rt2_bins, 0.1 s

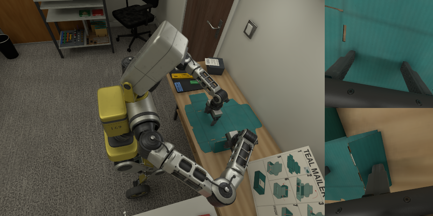R 480 -222 41, 1 23 -97, -1 -97 -23, 0. L 480 -12 15, 1 0 -100, -1 -100 0, 90. Base. Camera -24 -491 919, 21 55 -81, 96 -27 7

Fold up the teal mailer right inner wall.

0 128 133 123 118 128 128 255 128 128 128 128 128 128 46 128 128 128
